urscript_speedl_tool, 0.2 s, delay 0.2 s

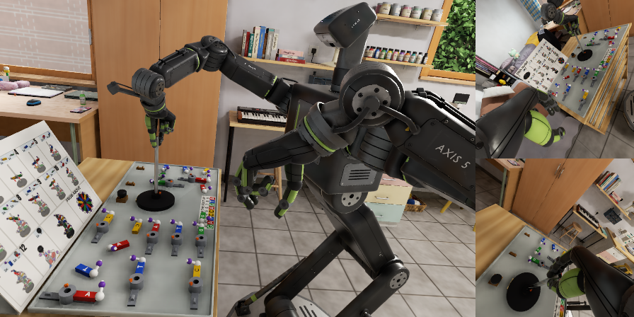R -220 326 879, -1 100 1, 8 -1 100, 2, tips 15 38 124, 24 51 124, 6 60 125, -10 42 57, -22 41 51. L 71 237 411, -1 100 0, 89 1 -46, 31, tips 15 -24 125, 24 -70 126, 6 -70 125, -10 -40 66, -21 -39 59. Base. Camera 547, 4 37 93, 99 -11 0

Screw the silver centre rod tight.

speedl(in_tool([-0.008, -0.006, 0.000, -0.01, -0.04, -2.07]), a=5) # right
rq_move(190) # right
set_thumb([0.002, -0.040, -0.001]) # right
set_index([-0.001, 0.039, 0.004]) # right
set_middle([-0.001, 0.013, -0.001]) # right
set_ring([-0.005, 0.005, 0.024]) # right
set_little([-0.002, -0.003, 0.014]) # right
speedl(in_tool([0.002, -0.001, -0.001, 0.00, 0.00, 0.00]), a=5) # left
rq_move(173) # left
set_thumb([0.000, 0.000, 0.000]) # left
set_index([0.000, 0.000, 0.000]) # left
set_middle([0.000, 0.000, 0.000]) # left
set_ring([0.000, 0.000, 0.000]) # left
set_little([0.000, 0.000, 0.000]) # left
set_base([0.000, 0.000, 0.00])
